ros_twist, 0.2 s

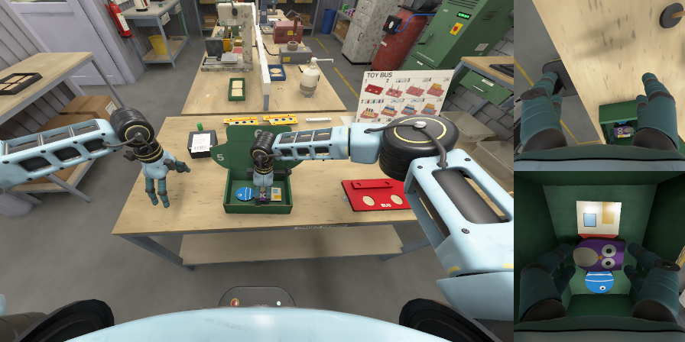R 471 -20 893, 0 0 -100, -100 2 0, 75, tips 19 -45 131, 19 46 131, -19 46 131, -19 -46 131. L 433 268 991, 0 0 -100, 97 -23 0, 112, tips 19 66 131, 19 -66 131, -19 -66 131, -19 66 131. Base. Head 0 52. Camera 130 1 1444, 62 0 -79, 0 -100 0

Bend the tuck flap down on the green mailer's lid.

right_twist: {linear: {x: -0.029, y: 0.001, z: 0.201}, angular: {x: 0.00, y: 0.00, z: 0.00}}
right_gripper: {position: 0.075}
right_thumb: {thumb_x: 0.000, thumb_y: 0.000, thumb_z: 0.000}
right_index: {index_x: 0.000, index_y: 0.000, index_z: 0.000}
right_middle: {middle_x: 0.000, middle_y: 0.000, middle_z: 0.000}
right_ring: {ring_x: 0.000, ring_y: 0.000, ring_z: 0.000}
left_twist: {linear: {x: 0.000, y: 0.000, z: 0.000}, angular: {x: 0.00, y: 0.00, z: 0.00}}
left_gripper: {position: 0.112}
left_thumb: {thumb_x: 0.000, thumb_y: 0.000, thumb_z: 0.000}
left_index: {index_x: 0.000, index_y: 0.000, index_z: 0.000}
left_middle: {middle_x: 0.000, middle_y: 0.000, middle_z: 0.000}
left_ring: {ring_x: 0.000, ring_y: 0.000, ring_z: 0.000}
cmd_vel: {linear: {x: 0.000, y: 0.000}, angular: {z: 0.00}}
head: {pan: 0.00, tilt: 0.00}
